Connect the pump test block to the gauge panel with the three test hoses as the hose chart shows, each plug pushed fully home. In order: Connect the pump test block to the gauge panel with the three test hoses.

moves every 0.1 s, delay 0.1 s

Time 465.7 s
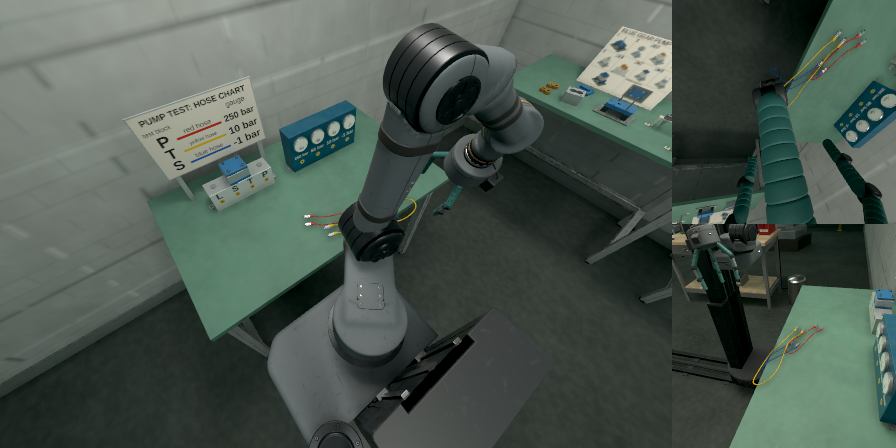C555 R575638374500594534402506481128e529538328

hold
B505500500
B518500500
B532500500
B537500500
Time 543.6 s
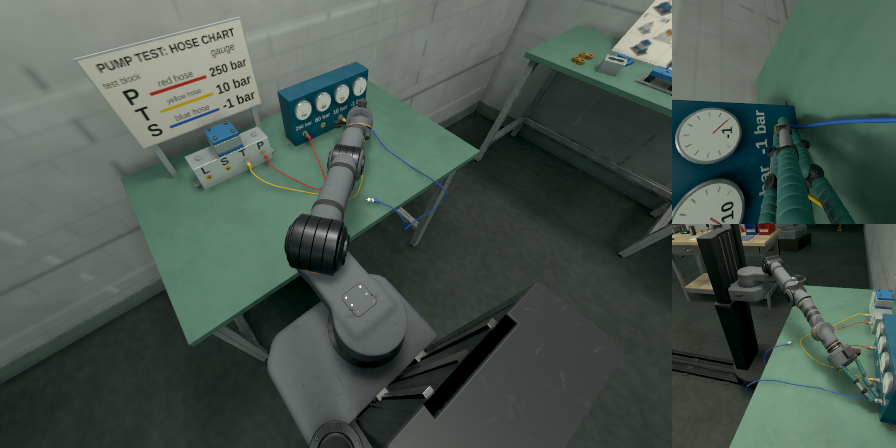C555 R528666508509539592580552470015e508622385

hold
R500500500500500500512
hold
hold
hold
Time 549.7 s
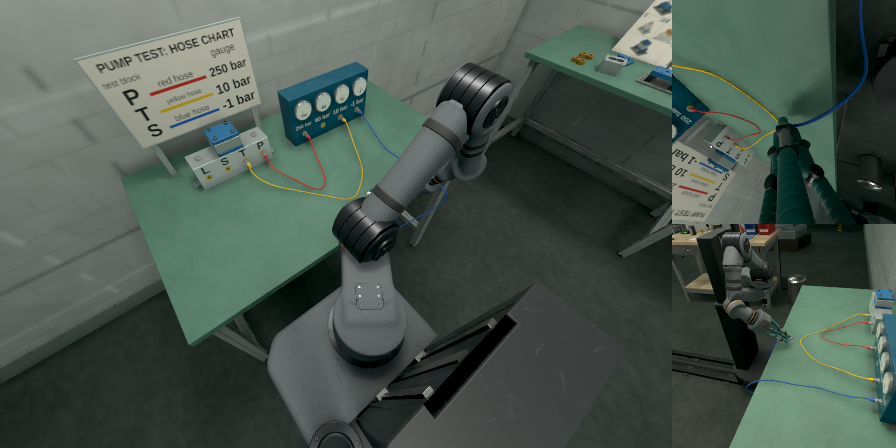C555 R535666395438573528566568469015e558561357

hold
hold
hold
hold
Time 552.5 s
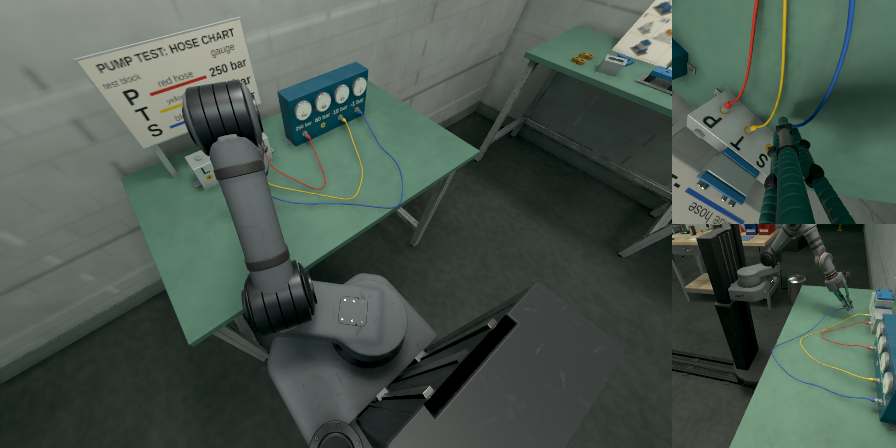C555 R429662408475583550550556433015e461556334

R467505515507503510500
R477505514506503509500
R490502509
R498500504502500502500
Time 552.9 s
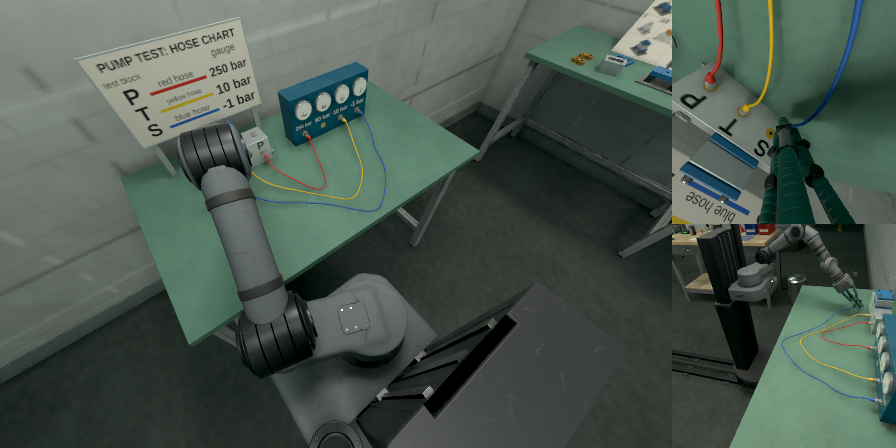C555 R414665414467575558538567436015e455570330

R501499502
hold
hold
hold
hold
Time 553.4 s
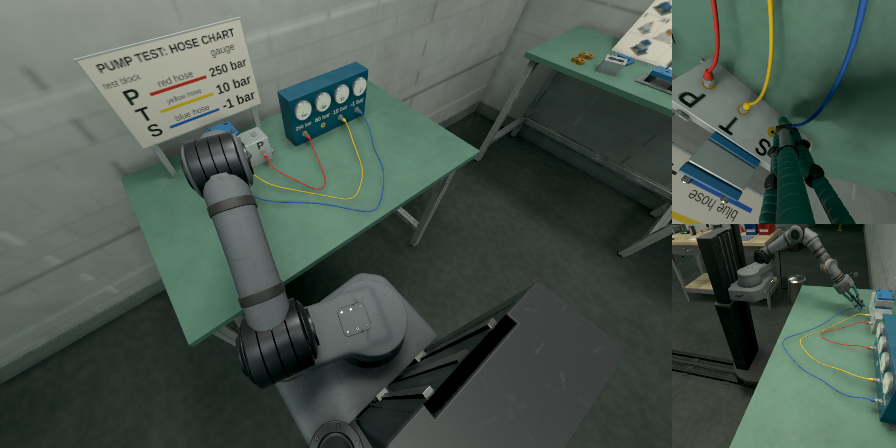C555 R414665415466573559537568437015e455572329

hold
R501500501
hold
hold
hold
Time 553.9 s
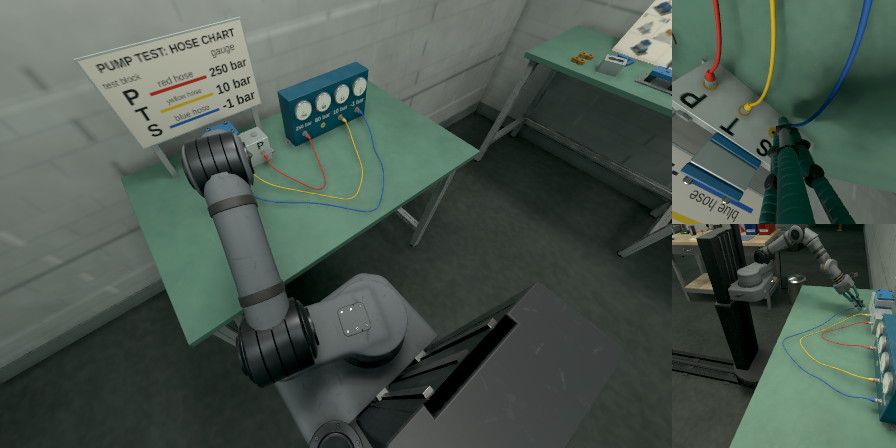C555 R414665415466573559537568437015e455572330

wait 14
R497499503
R495498506
R494499507
R495500506
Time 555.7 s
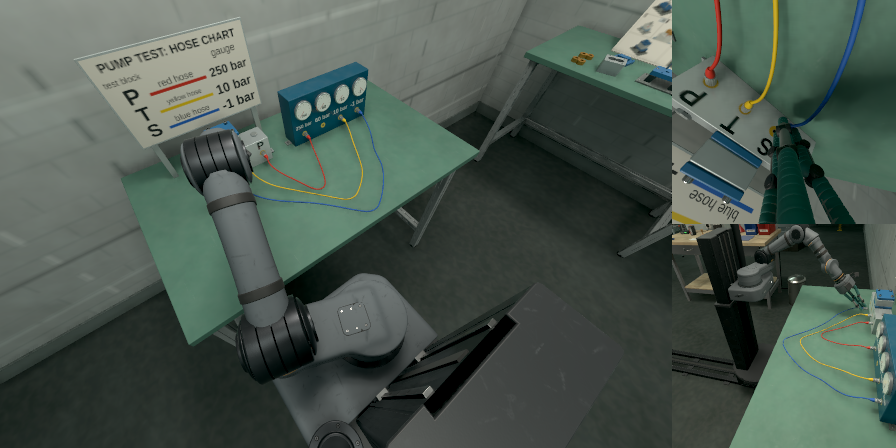C555 R413665416466573559537568437015e454572331

R495499506
R494499507501500501500
R493499507
R492498508
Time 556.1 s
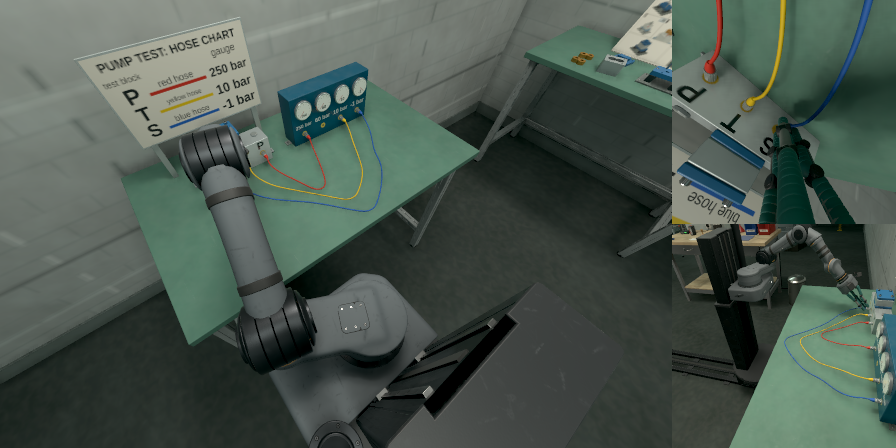C555 R411665419466573559537568437015e453572333

R491498510
R492498511
R492498511
hold
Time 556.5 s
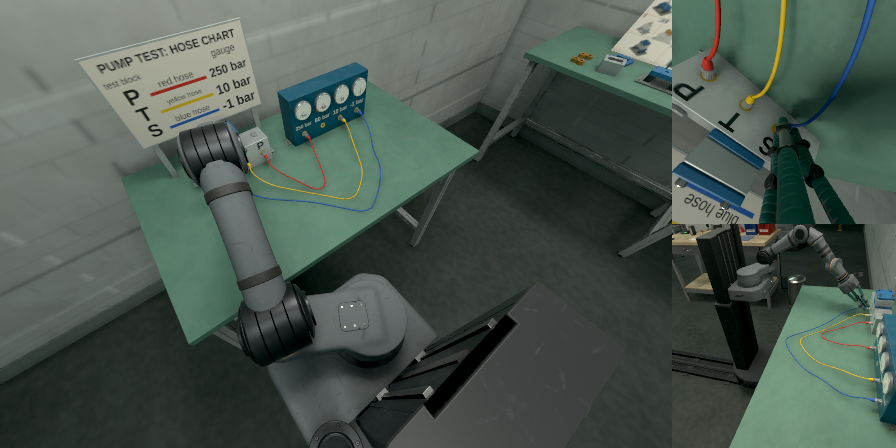C555 R409665420467574558538567436015e451571336

R494499508502500502500
R494498508
hold
hold
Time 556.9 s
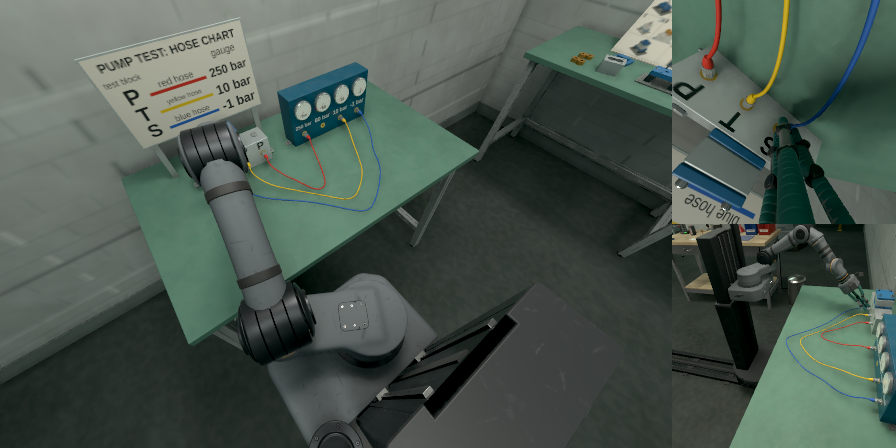C555 R409665421466574559538568437015e451572336

R497499504501500501500
R499500501500500500500
R501500499
R502501498
hold
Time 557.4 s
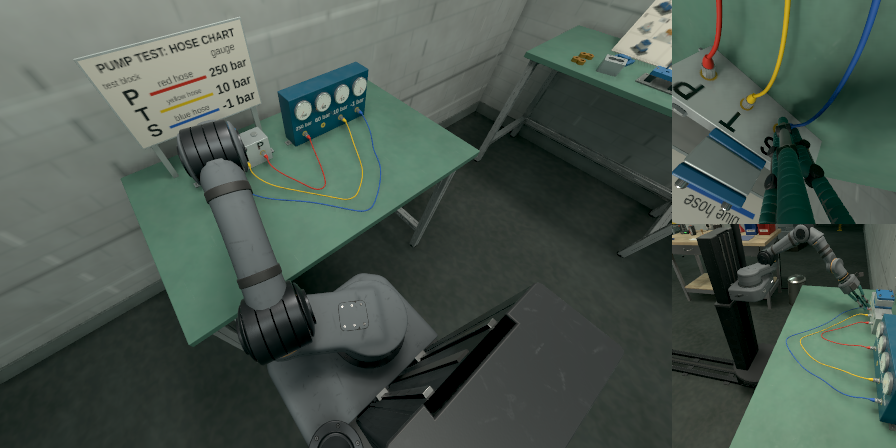C555 R410665420466574558538567437015e452571335

R502501498500501499500
hold
hold
hold
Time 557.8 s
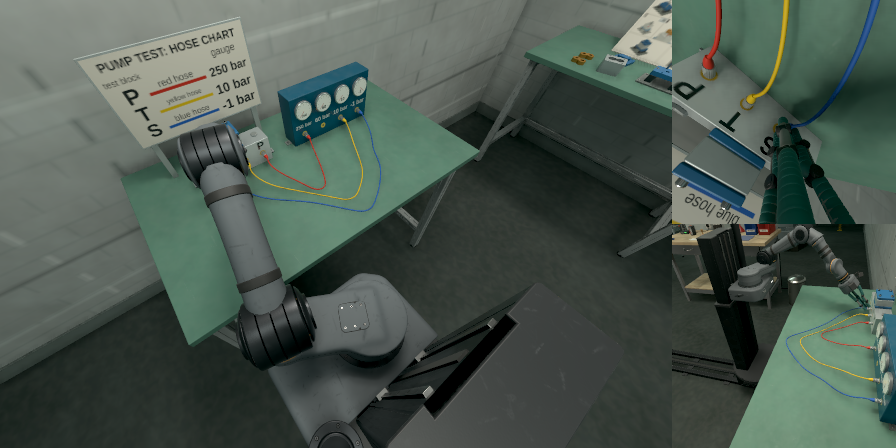C555 R410665420467573559537568437015e452572334

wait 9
R500500500500500500500
hold
hold
hold
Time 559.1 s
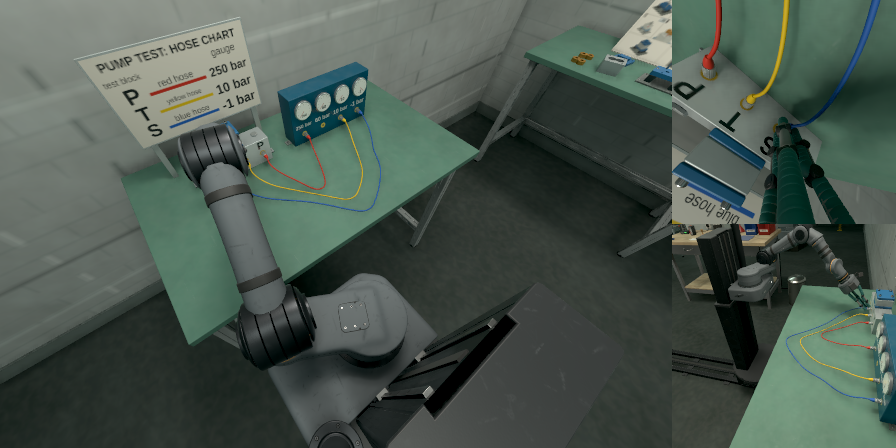C555 R409665420466573559538568437015e452572335

hold
R500500500500500500512
hold
hold
hold
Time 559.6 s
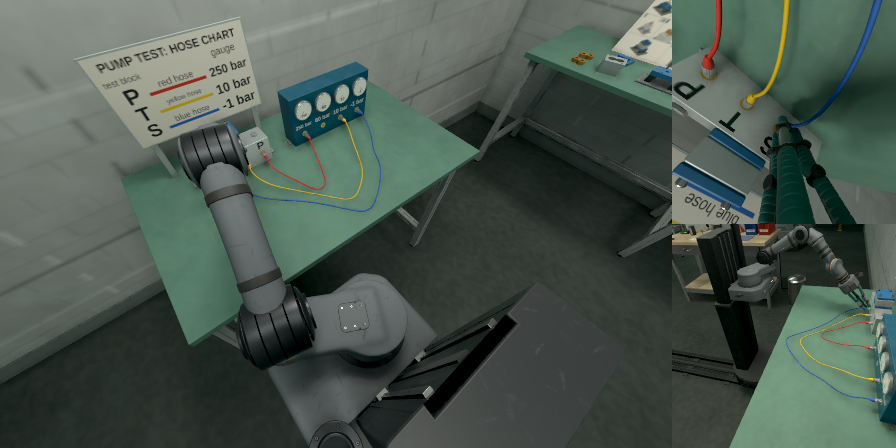C555 R409665420466573559538568437023e452572335

hold
hold
R502498498
R504495494
R506491491
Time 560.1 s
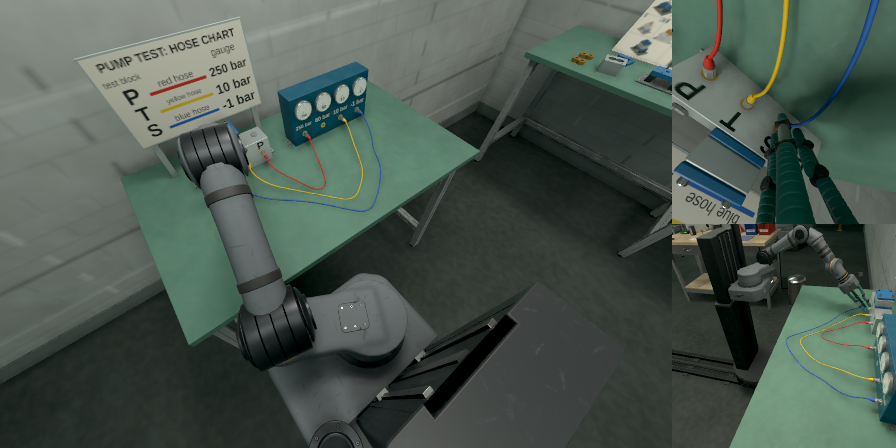C555 R410664419466573559537568437027e452572334

R506486489
R505487491
R503494496
Re501499498
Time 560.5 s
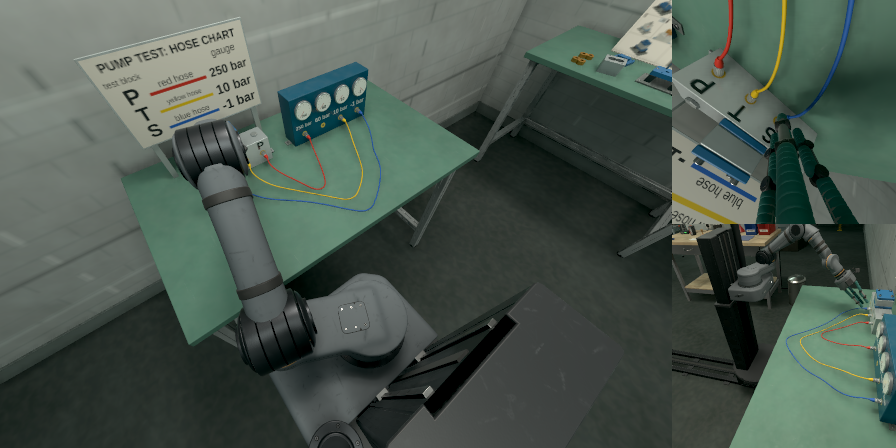C555 R412659415466573559537568437027e454567330

R500500500499500500500e501502498
Re501501498
hold
Re501504496
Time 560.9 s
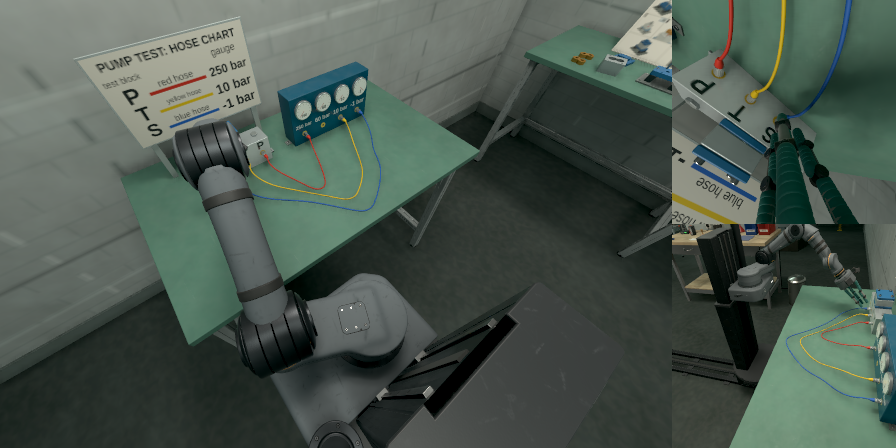C555 R412659415466573559537568437027e455567329

hold
Re501504496
hold
R499501500e500504498
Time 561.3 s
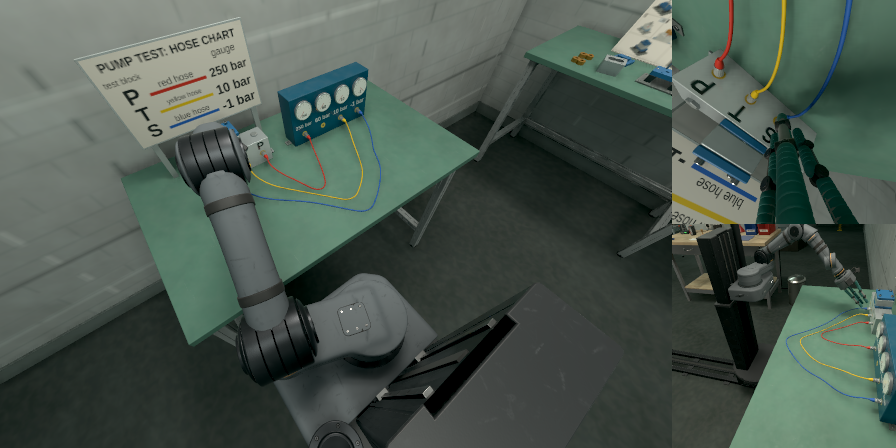C555 R412659415466573559538568437027e455569328

Re501507495
R501497498499500499540e501501497
R506485491494500497540e501474504
R511474483489499496540e505454506
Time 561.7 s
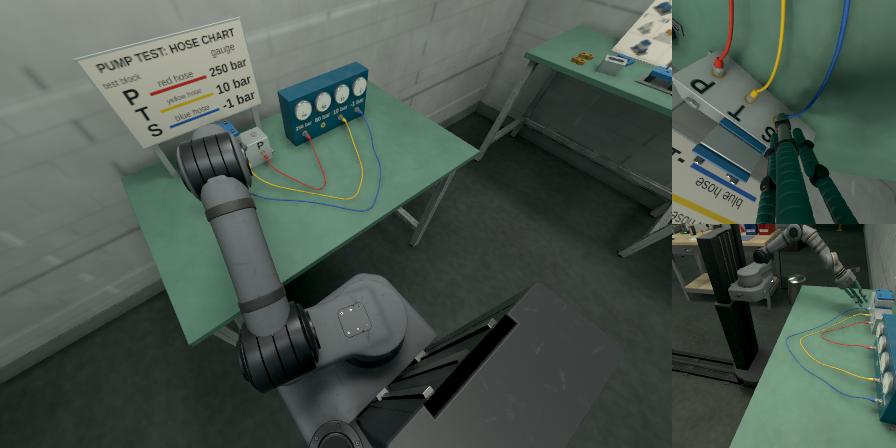C555 R413658414467575558538566436029e456570327

R518468476486498495540e512455500
R523467472485498494540
R524468471486499494540
R520473475488499494540
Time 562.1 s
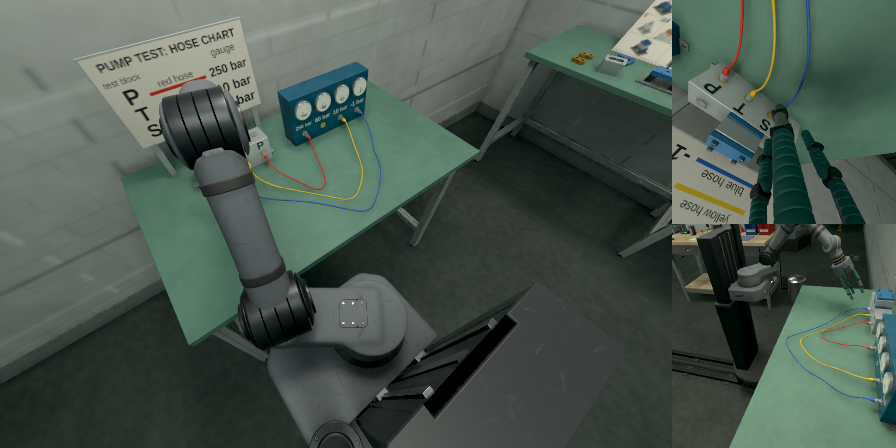C555 R420643404472587542544550426062e460552325

R515479481490498495540
R511484486492499497540
R505491492495499499540
R501497497498499500535
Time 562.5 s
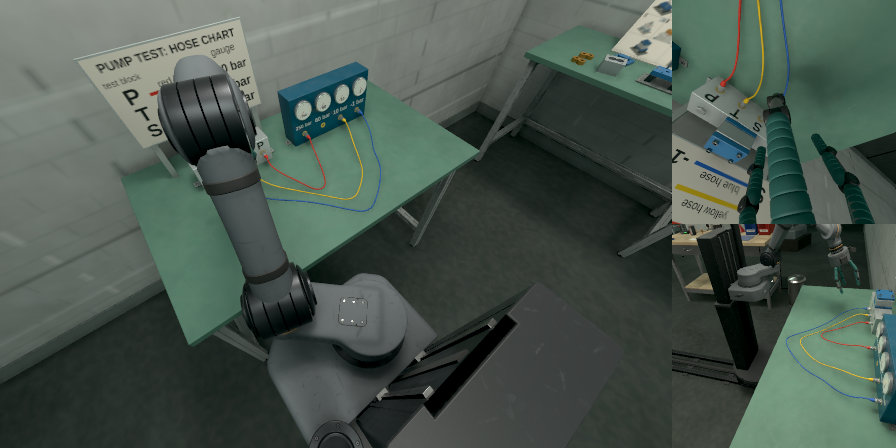C555 R427635396477592530547538420098e464547322

R499501499
hold
hold
R500500500
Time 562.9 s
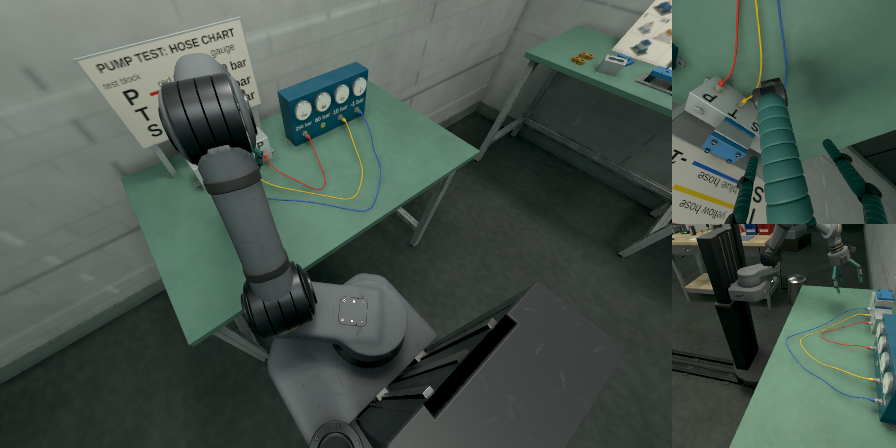C555 R427635396477593529548537420128e464546322

hold
hold
hold
R499500500
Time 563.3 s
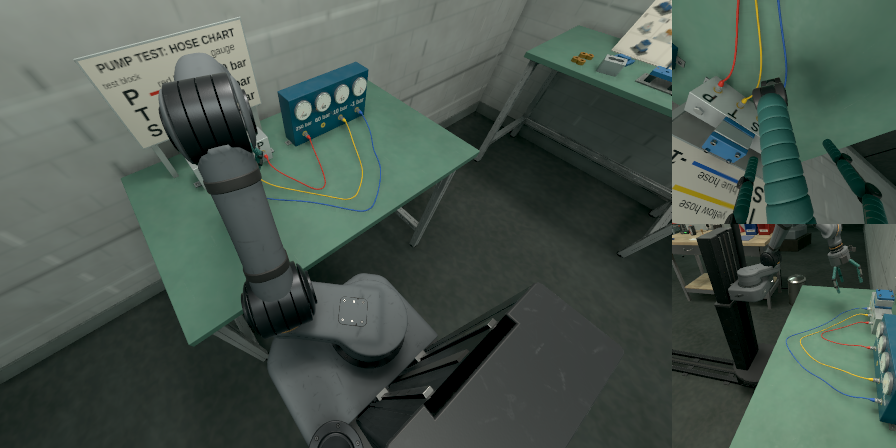C555 R427635396477593529548537420128e464546322

hold
hold
hold
hold
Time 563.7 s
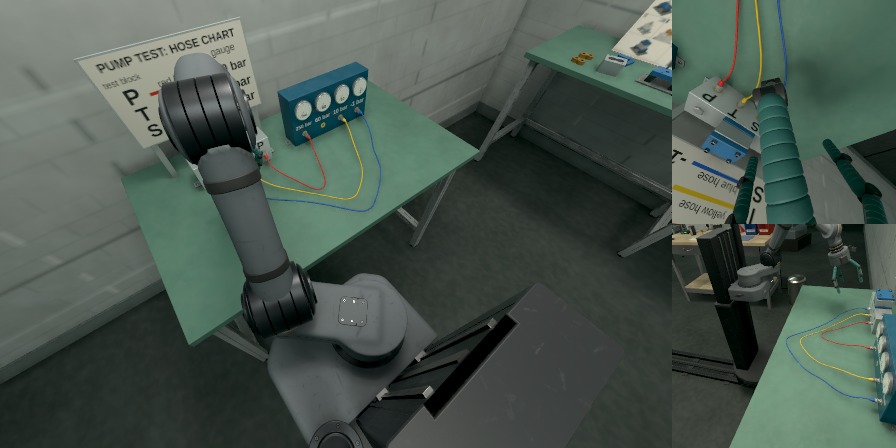C555 R427635396477593529548537420128e464547322

done
